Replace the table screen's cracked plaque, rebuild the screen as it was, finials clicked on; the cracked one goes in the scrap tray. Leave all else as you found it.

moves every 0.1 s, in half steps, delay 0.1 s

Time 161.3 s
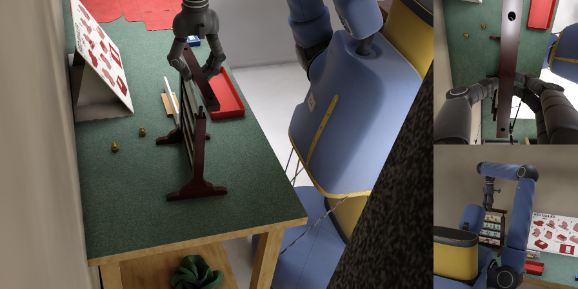C542 R494668504504600501595496531024t500477676i515523678m485523678e543588607

hold
R503494497
hold
hold
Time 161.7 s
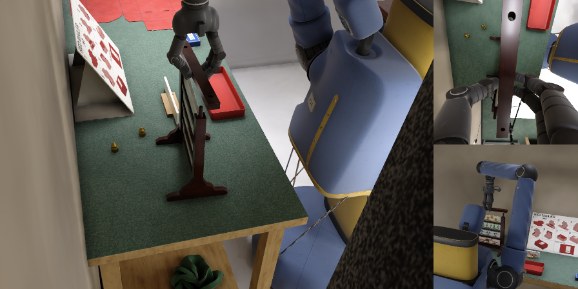C542 R494666505504600501595496531024t500477676i515523678m485523678e545587606

R504488499
R505476497
R511468487500506500500
R522468472500512500500e534490470
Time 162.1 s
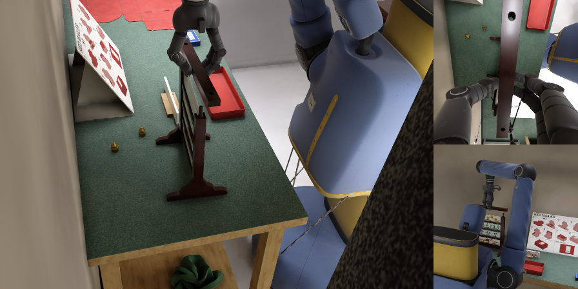C542 R494664504504600501595496531024t500477676i515523678m485523678e547586605

R538478452500520500500e533492464
R557490436500526500500e515500458
R562508428500532500500e493510463
R560526429500536500500e471516470
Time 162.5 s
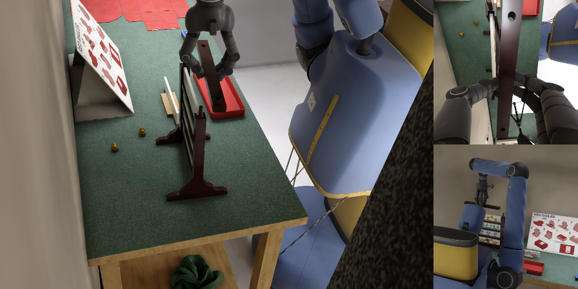C542 R503660493504600500599496514024t500477676i515523678m485523678e553585598

R556540438500536500500e450524477
R551548445500536498500e449524483
R547552452500538498500e445526486
R545554457500538500500e437534484
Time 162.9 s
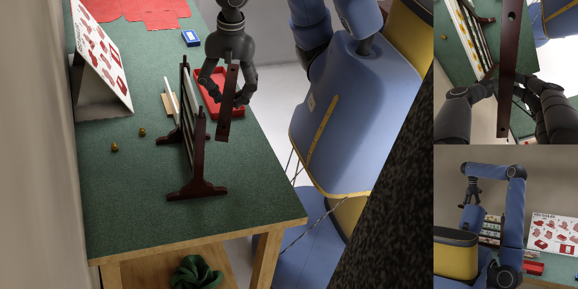C542 R514670479504600500599496485024t500477676i515523678m485523678e547589592

R541558462500536500500e429540484
R535562465500536498500e434540482
R532562468498536498500e454530486
R533562472500536500500e460530485
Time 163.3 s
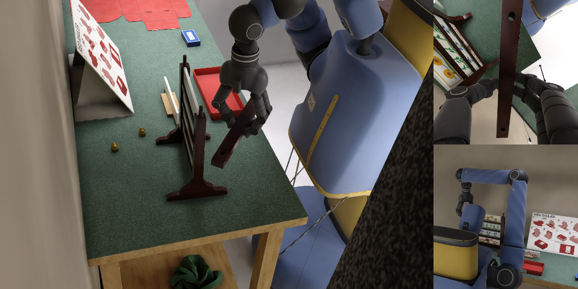C542 R523684471504600499591496458024t500477676i515523678m485523678e534596587

R531564474500538500500e452538478
R527570475500538498500e443544476
R526572478500536498500t500525490i500479492
R526572480500536500500
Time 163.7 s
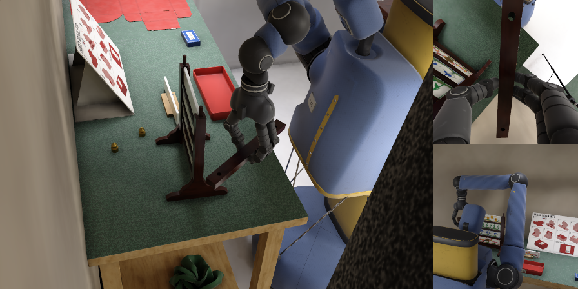C542 R529699465504600498575495434024t500477676i515523678m485523678e524604582

R524576480498536500500
R523580482498536500500
R521586485500538500500e456554467
R521590485500536500500e459556466
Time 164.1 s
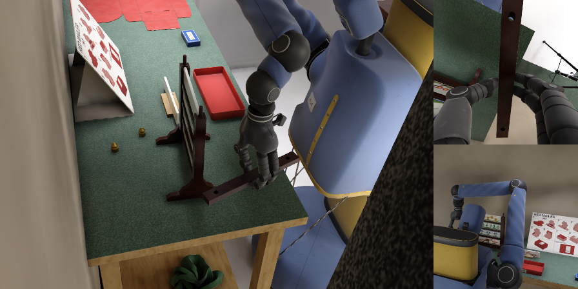C542 R533717461503600497553495416024t500477676i515523678m485523678e513615575

R520586487500532500500e460556468
R514580491500528500500e463554472
R509566496500520500500e471544480
R506552499500514500500e476534487
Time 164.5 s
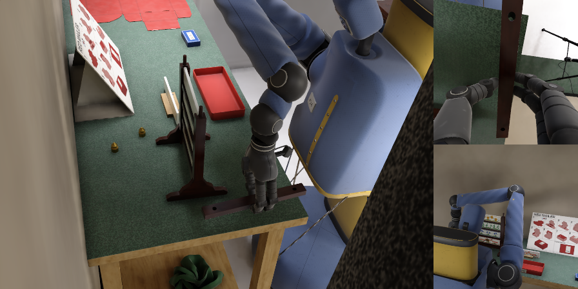C542 R537737459502600497532496405024t500477676i515523678m485523678e505627567

R502532502
R500518502
hold
R502500500498500500500
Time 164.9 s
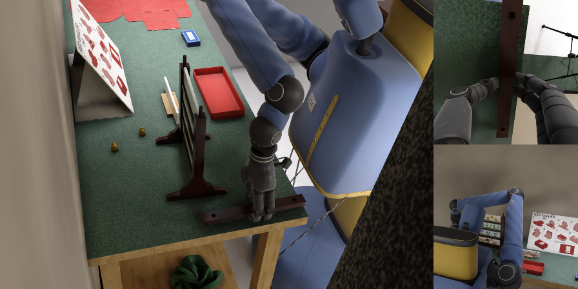C542 R537744459502600496528496404024t500477676i515523678m485523678e502632565

hold
hold
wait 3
R500496502
hold
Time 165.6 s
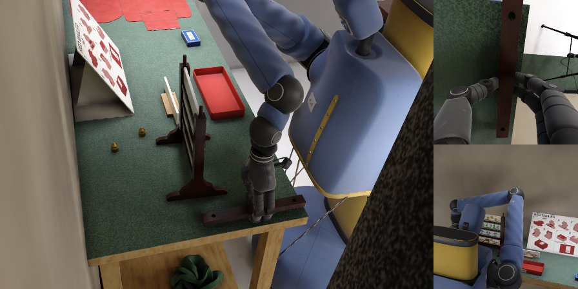C542 R537744459502600496528495404024t500477676i515523678m485523678e502632565

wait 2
R502500500
R502502502
R504504501
R504504501498502502500
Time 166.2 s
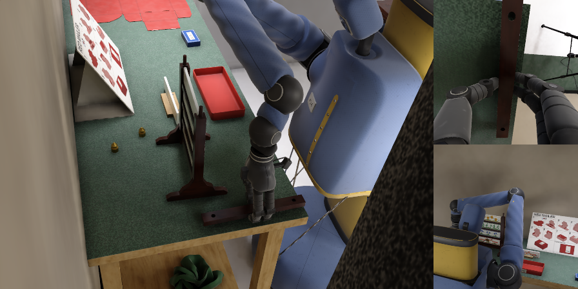C542 R537744459502600496528495404024t500477676i515523678m485523678e501632565

R502504502
R502504502
R502504500
R502502500
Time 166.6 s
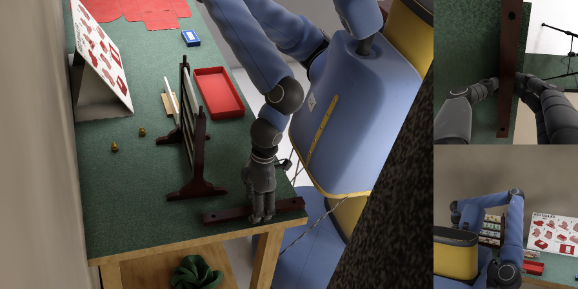C542 R537746459501600495527495404024t500477676i515523678m485523678e501633565

R502502500
R502502500
R502502500
R502498500
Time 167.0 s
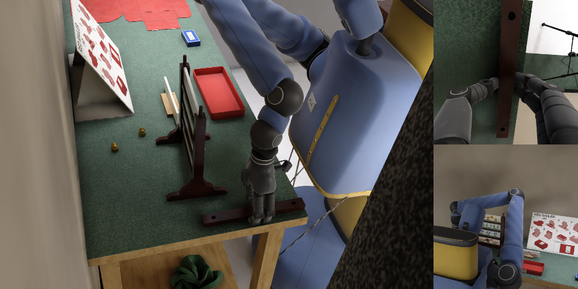C542 R537747459501600495527495404024t500477676i515523678m485523678e501634565

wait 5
Rt500515495i500487496m500487496
R502496500t500503499i500498499m500498499
R502494500t500499500i500501500m500501500
R500492500t500498500i500503500m500503500
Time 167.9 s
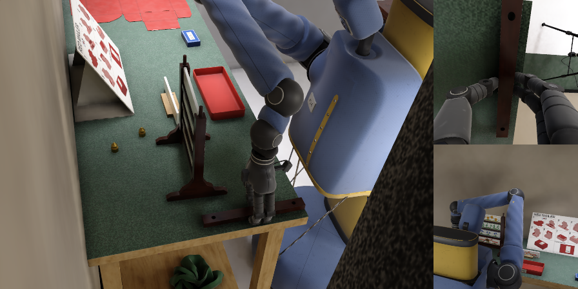C542 R537746459501600495527495404026t500475677i515524678m485524678e501634565

R500482500t500497500i500503500m500503500
R502472502500498500500t500494500i500506500m500506500
R499452504500492500500t500491500i500508500m500508500
R496432509500484500500t500493500i500506500
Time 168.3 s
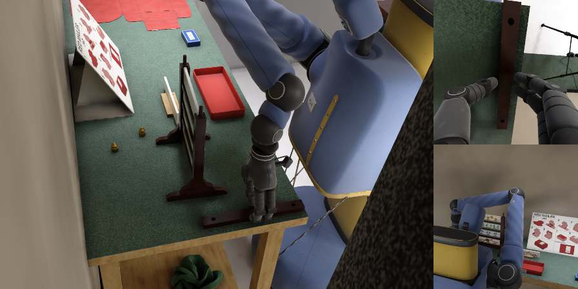C542 R537742459501600495529495404035t500471677i515529678m485528678e501632566

R489414517500476500500e525450539
R483404522500468500500e532442548
R477404526500464500500e532444548
R478412528502462500500e531450546
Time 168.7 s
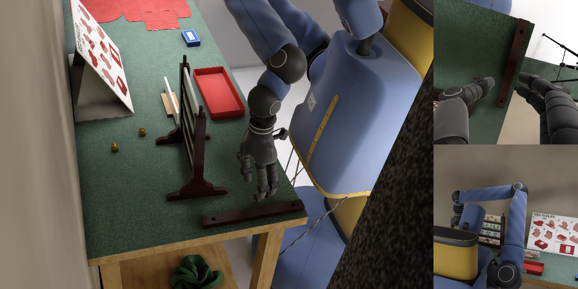C542 R534723463502600495548494412045t500465677i515533678m485534678e507621574

R475418526502462500500e532454542
R475422526502464500500e536456539
R476426528500464500500e538456539
R476430528500462500500e539458536
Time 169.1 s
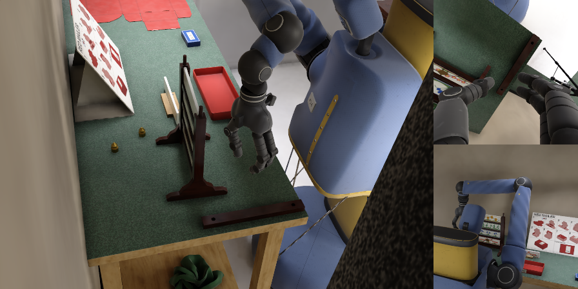C542 R529707469504600496568494427045t500465677i515533678m485534678e514610584

R474432529502462500500e542460531
R472434529502464500500e545460527
R472436529500464500500e547462526
R468436532500462500500
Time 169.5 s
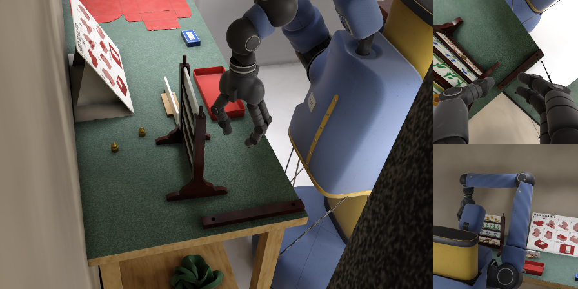C542 R521690477506600497588494452046t500465677i515533678m485534678e523601593

R465438535500462500500
R463440535500464502500
R459444538502464502500
R454446541502462500500
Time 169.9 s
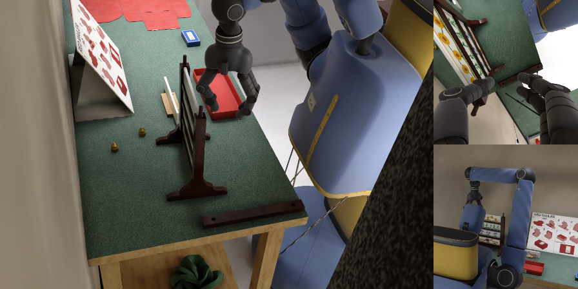C542 R513677485506600498598493479046t500465677i515533678m485534678e534593599

R448452549500462500500
R441460555500464502500
R438478553500468502500
R443496548502472502500e528488506
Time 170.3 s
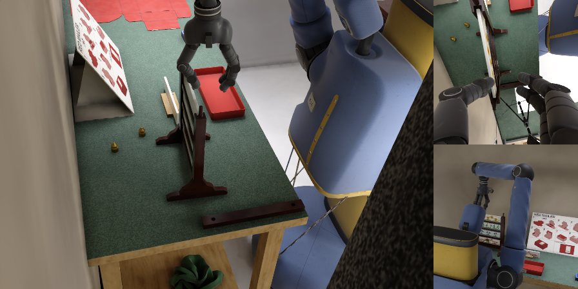C542 R502668495507600500600493504046t500465677i515533678m485534678e547587602

R455516535502480502500e506496507
R474528520500486502500e480508511
R490526509e467514510
R498518502e470512505
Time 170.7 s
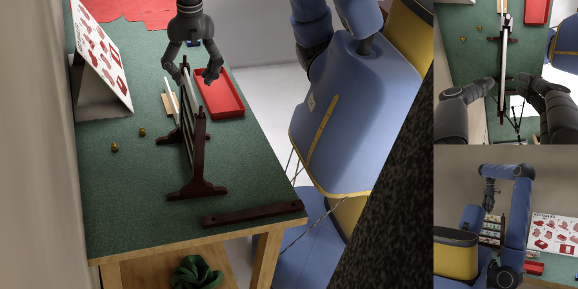C542 R491671504507600501597493521046t500465677i515533678m485534678e548586605

Re484506500
hold
hold
hold
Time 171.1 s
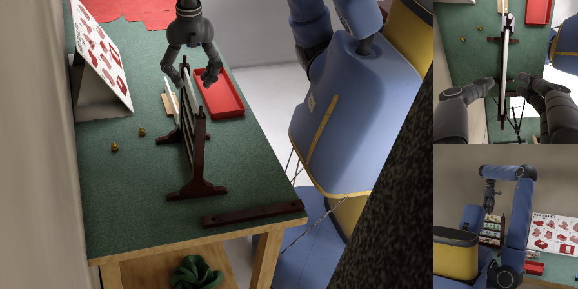C542 R491673504507600501597493521046t500465677i515533678m485534678e544588606

hold
R503500497
hold
hold
hold
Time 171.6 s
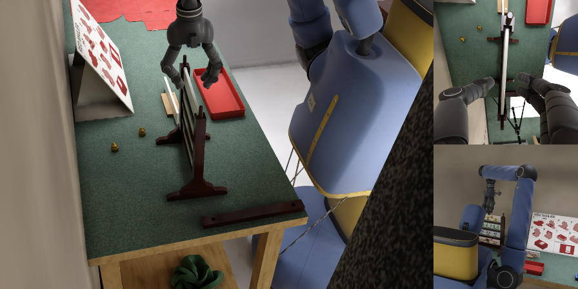C542 R491673504507600501597493521046t500465677i515533678m485534678e544588606

R503508497500498500500t500505500i500495500m500495500
R502520498
R502534500t500505500i500495500m500495500
R502540500t500505500i500495500m500495500
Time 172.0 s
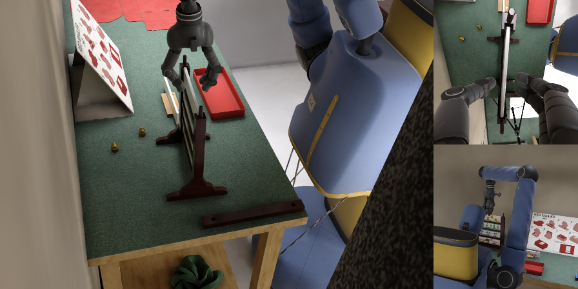C542 R491676504507600501597493522038t500469677i515529678m485530678e542588607

R502532500t500505500i500495500m500495500
R504518499t500505500i500495500m500495500
R504508499t500505500i500495500m500495500
Rt500505500i500495500m500495500
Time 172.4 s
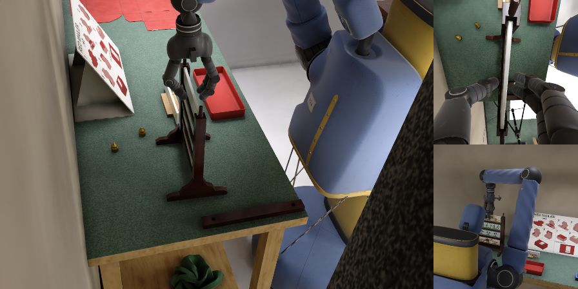C542 R491683504507600501597493522027t500475677i515524678m485524678e536591609

Rt500505500i500495500m500495500
Rt500505500i500495500m500495500
Rt500505500i500495500m500495500
Rt500505500i500495500m500495500
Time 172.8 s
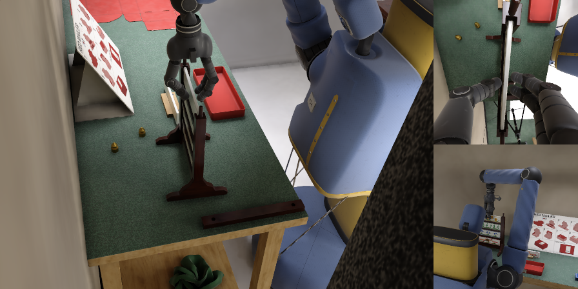C542 R491683504507600501597493522015t500481677i515518678m485519678e536591609

Rt500505500i500495500m500495500
Rt500505500i500495500m500495500
Rt500501500i500495500m500495500
Ri500499500m500495500
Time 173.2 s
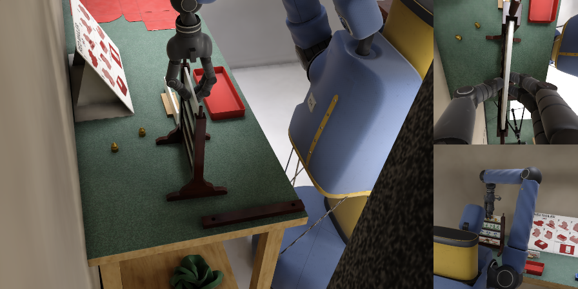C542 R491683504507600501597493522006t500485677i515514678m485514678e536591609

Rt500506497i500496498m500496498
Rt500517492i500489495m500490495
Rt500526487i500482492m500484492
Rt500527486i500480491m500481491
hold
R503486497
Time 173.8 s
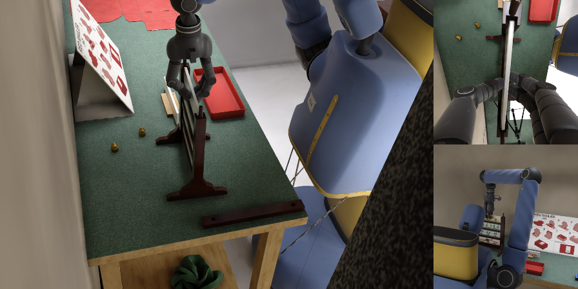C542 R491683504507600501597493522002t500487676i515512678m485512678e536591609

R503472497
R504450499
R504430499
R503416497
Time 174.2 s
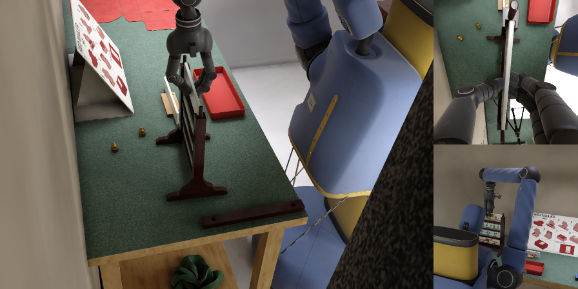C542 R491679504507600501597493522002t500487676i515512678m485512678e540589607

R503418497
R504432499
R508450500
R518474506
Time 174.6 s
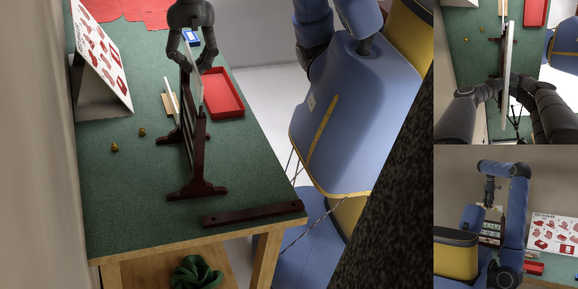C542 R491661504507600501597493522002t500488676i515512678m485512678e554584600

R530496516
R541524526
R548548530500498500500
R549570534
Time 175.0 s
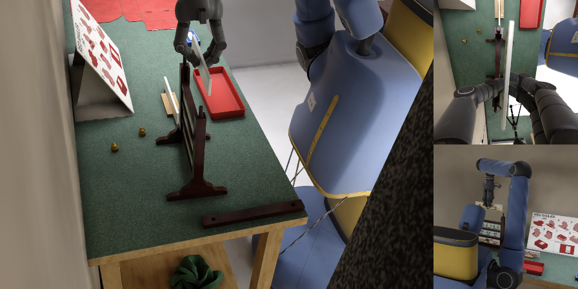C542 R497660507506600501597494522002t500488676i515512678m485512678e556583606

R547584534502498500500e428526578
R540592532e429530566
R537594528500498498500e427536558
R529596528500496498500e427540550
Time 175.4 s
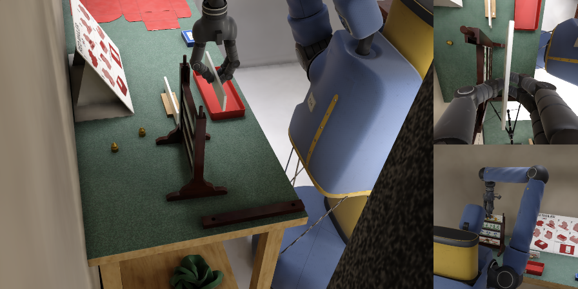C542 R507679515506600502597494524002t500488676i515512678m485512678e541588623

R522598526e431542538
R520600524500498498500e433542530
R518602523e435542521
R513602522500498500500e438542514
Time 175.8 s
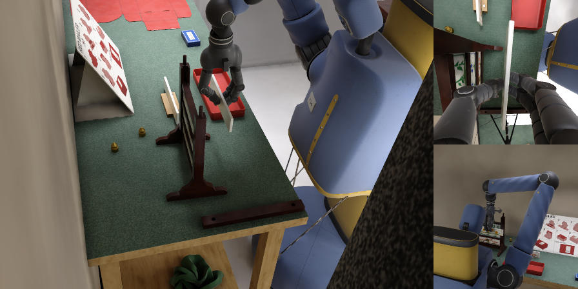C542 R511699520506600502596493525002t500488676i515512678m485512678e526597632

R508600519e442544507
R504592516500498500500e449540501
R503582512e454536498
R502566508e462530494
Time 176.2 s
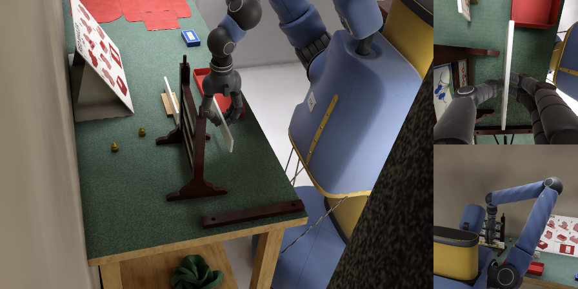C542 R514725525507600502596493527002t500488676i515512678m485512678e514606632

R501552504500498500500e470524495
R502534502e481516496
R502518500e487512499
R502504498e492506502
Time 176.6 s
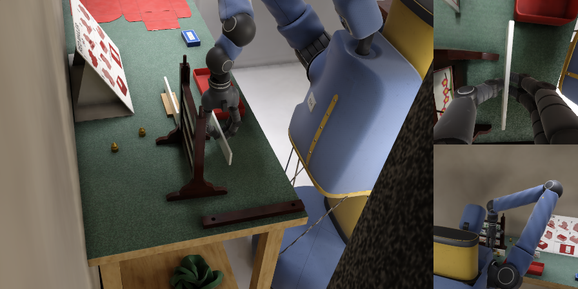C542 R514737527507600502596493528002t500488676i515512678m485512678e508611630

Re497502503
hold
hold
R502500500
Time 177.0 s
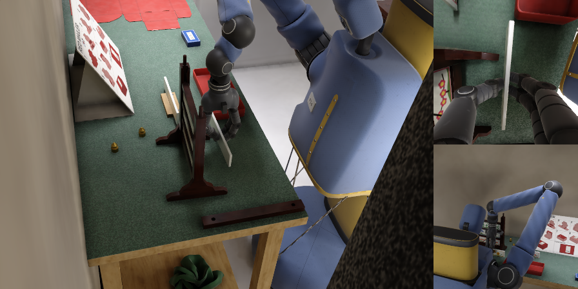C542 R514738526507600502596493528002t500488676i515512678m485512678e507611630

R502502498
R501504496500502498500t500524487i500480490m500480490
R501506496
R502506498
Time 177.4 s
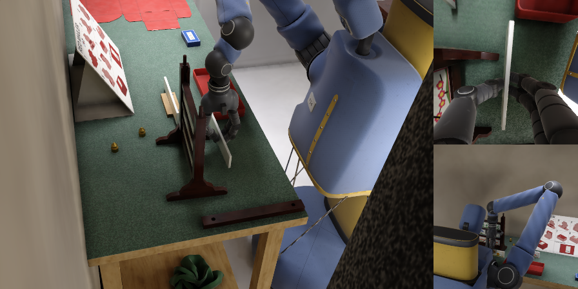C542 R513739526508600502596492527002t500487676i515512678m485512678e506612630

R503504497
R503504497
R502506498
R502504500
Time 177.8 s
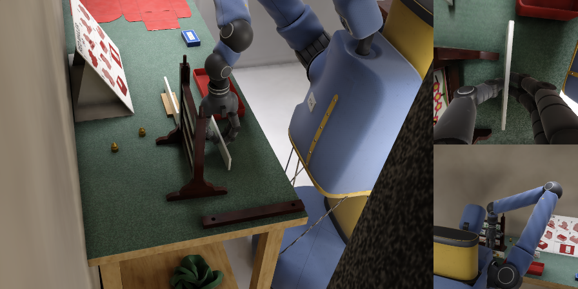C542 R514741526508600502596492527001t500487676i515512678m485511677e505613629

R502502500
R502502500
R502502500
R502502498
